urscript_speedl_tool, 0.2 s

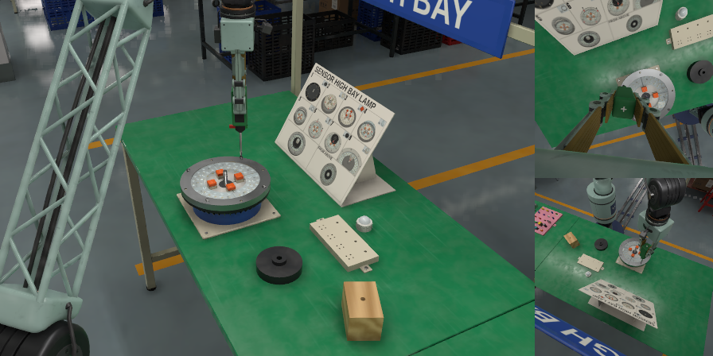R -79 633 1370, -1 100 0, 0 0 -100, 41. Camera 913, 0 54 84, 100 1 0

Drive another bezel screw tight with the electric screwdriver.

speedl(in_tool([-0.004, 0.002, 0.006, 0.00, 0.00, 0.00]), a=5)
rq_move(209)
